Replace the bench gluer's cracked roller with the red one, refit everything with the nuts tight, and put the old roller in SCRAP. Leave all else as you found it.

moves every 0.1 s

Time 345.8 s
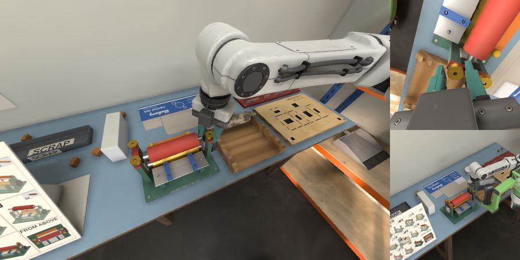C550 R508578311500600499411500545034e593524309 E475550

R500500499500443500500
R500500500500443500500
R500501500500444500500e501505501
R500499500500444501500
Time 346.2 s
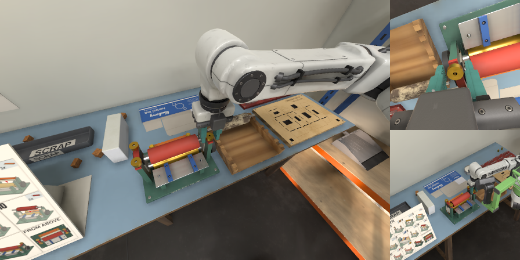C550 R508580311500600500407500464034e593527309 E475550

R501499499500443500500
R501499500500443500500e501501500
R500500500500444500500
R500500500500447500466
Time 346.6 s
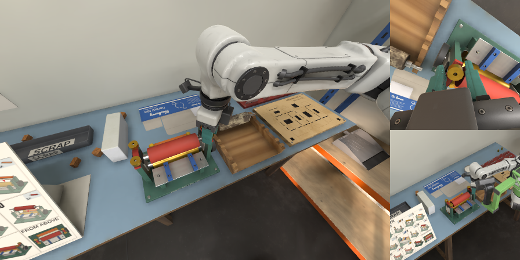C550 R508579311500600500463500407034e593528309 E475550

R500499500500465500500
R500500500500489500500
R500500500500520500500e499496500
R500500500500544500500
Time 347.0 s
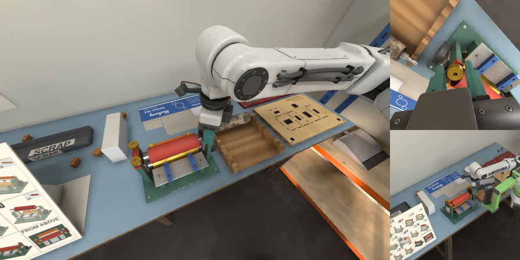C550 R508579311501600500463500407033e593529309 E475550

R500500500500555500500
R500500500500556500500e500495500
R500500500500557500500
R500500500501557500500
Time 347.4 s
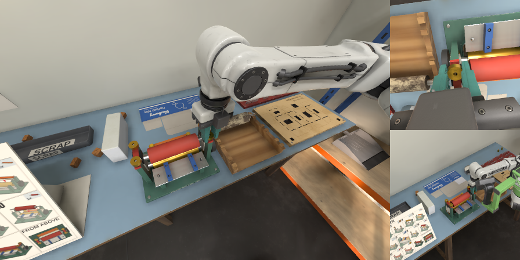C550 R508579311500600499406500465024e593527309 E475550

R500500500501557500500e500496500
R500500500500557500500
R500500500500557500500e502492499
R500500500500557500500
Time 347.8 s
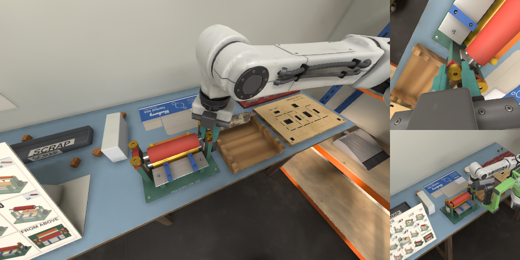C550 R507578311500600500411500546024e594523309 E475550

R501500500500557500500
R501500500500557500500
R501500500500557500500
R501500500500557500500e500493500
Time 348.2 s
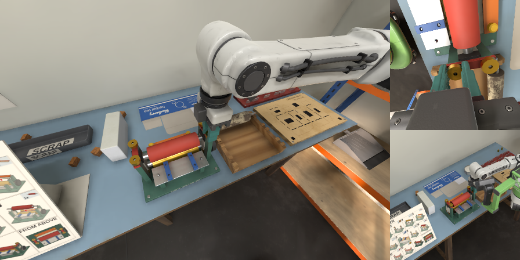C550 R507578311500600500475500597024e594522308 E475550

R501500500500556500500
R501500499500556500500
R501500499500557500500e500494499
R501500499500557500500
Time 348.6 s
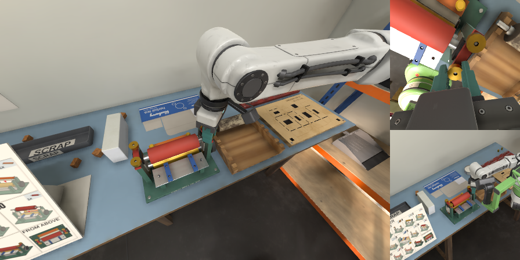C550 R507579311499600500554500584024e594521308 E475550

R501500499500557500500
R501500499500557500500e501494499
R501500499500557500500
R501500499500557500500
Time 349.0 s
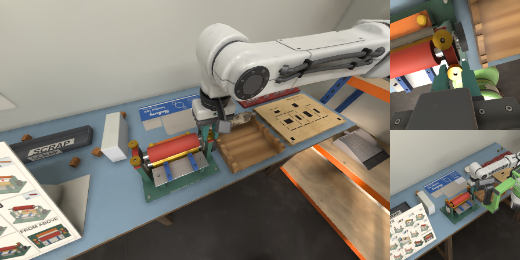C550 R508579311500600501599500516024e594518308 E475550

R501500499500557500500e499494500
R500500499500557500510
R500500499500556500500e501491499
R500500499500553500500
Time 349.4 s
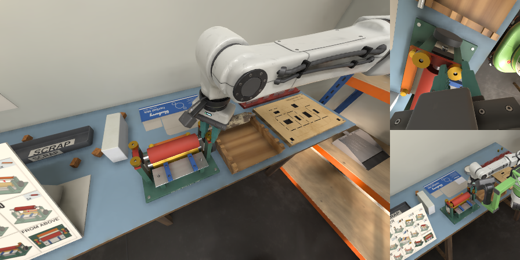C550 R508579311500600500578500438027e593515308 E475550

R500500499500534500500
hold
R500500500500502501500
hold
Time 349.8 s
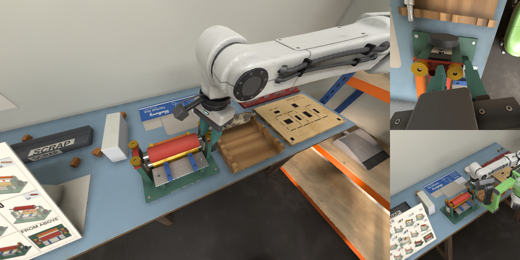C550 R508579311500600500564500423034e593515308 E475550

hold
hold
R500499500500477500500
R500499500500454500500e499505501
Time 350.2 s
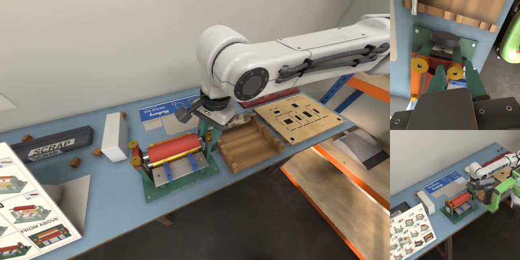C550 R508579311500600500579500439034e594515308 E475550

R500500500500444500500
R500500500500443500500e499505501
R500500499500443500500
R500499499500444500500
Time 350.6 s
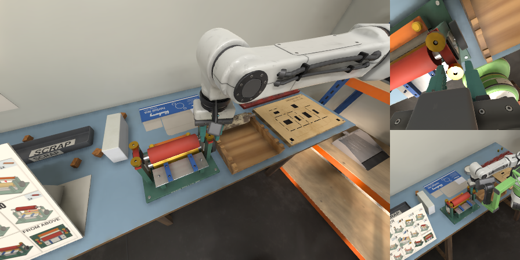C550 R508580311500600500598501518034e594519308 E475550

R500500500500444500500e501504500
R500499500500443500500
R500499500500443500500
R500499500500443500500e499506501
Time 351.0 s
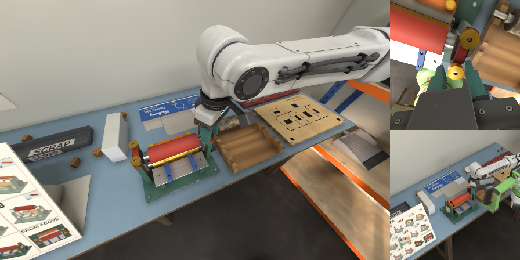C550 R508579311500600500553501585034e594521308 E475550

R500500500501444500500
R500500500501444500500e501502500
R500500500500443500500
R501499500500443500500
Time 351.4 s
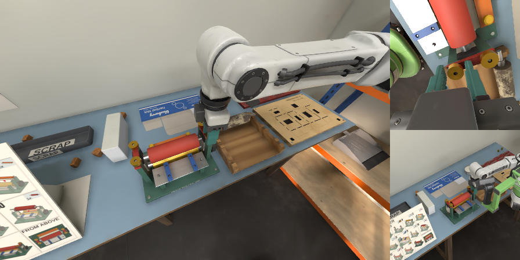C550 R508579311500600500473500596034e594522308 E475550

R500500500500444500500
R500500500500444500500e500503500
R500500500500443500500
R500499499500443500500
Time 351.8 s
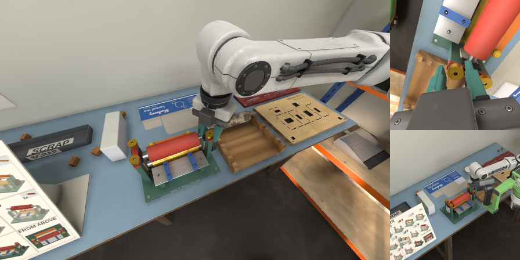C550 R508577311500600500411500545034e594523308 E475550

R500499499500444500500e498503501
R500500500500444500500
R500500500500443500500
R500500500500443500500e499504501
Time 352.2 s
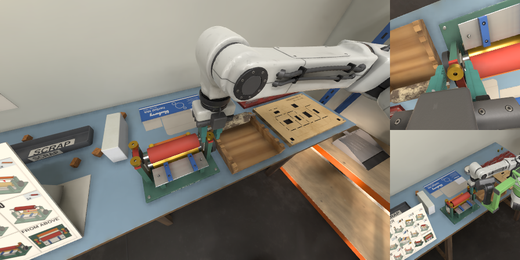C550 R508579311500600499407500464034e593527309 E475550

R500499500501444500500
R501499500500444500500
R500500500500443500500e499504500
R500499500500447500466
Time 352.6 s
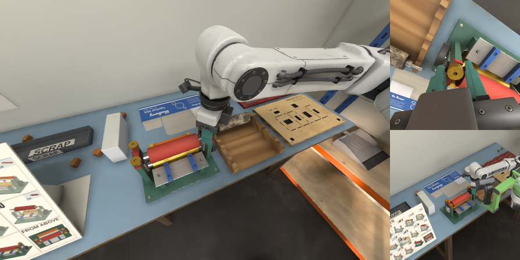C550 R508579311500600500463500407034e593529309 E475550

R500500499500465500500
R500500500500489500500
R500500500500520500500e501496500
R500500500500544500500
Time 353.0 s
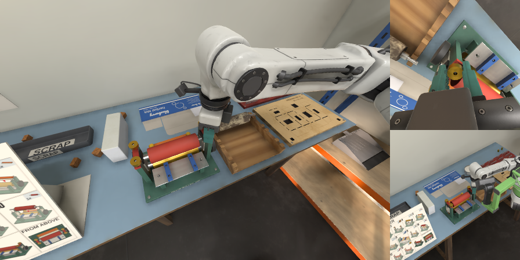C550 R508579311500600500462500407026e593529309 E475550

R500500499500555500500
R500500499500557500500e500495500
R500500499500557500500
R500500500500556500500
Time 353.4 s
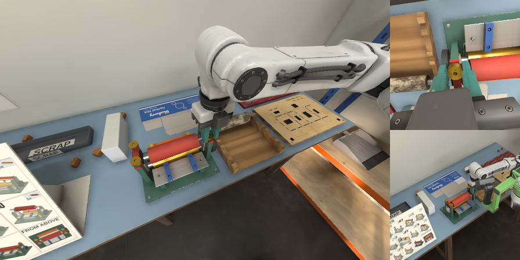C550 R508579311501600500406500465026e593527309 E475550

R500500500500556500500e503496499
R500500500500557500500
R500500500500557500500
R500500499501557500500e500494500
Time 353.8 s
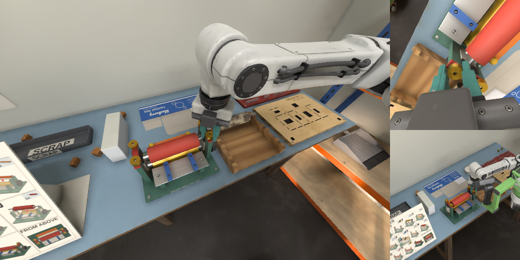C550 R508579311500600499411500546026e593525309 E475550

R500500499501557500500
R500500499500557500500e501494499
R500500499500557501500
R501500499500557500500
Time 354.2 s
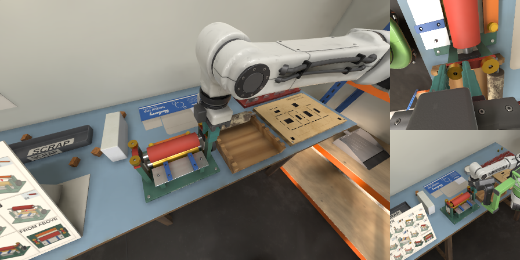C550 R508578311500600500475500597026e594522308 E475550

R501500499500557500500e502493499
R500500499500557500500
R500500499500557500500
R500500499500557500500
